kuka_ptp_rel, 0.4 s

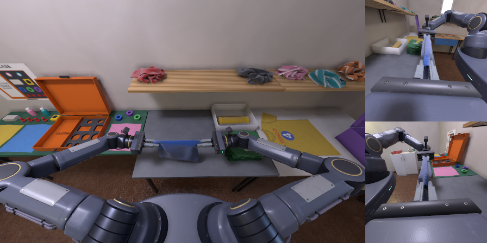R joints 66 63 63 114 8 47 -111, 393 -88 217, -1 99 -15, 100 1 1, 9. L joints 70 59 61 111 12 55 -115, 393 136 217, 0 -99 -15, -100 0 0, 11. Torso joints 521. Base. Head 0 48. Camera 51 0 773, 67 0 -74, 0 -100 0

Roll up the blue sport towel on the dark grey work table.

R: GRIP(5.0)
L: GRIP(6.0)
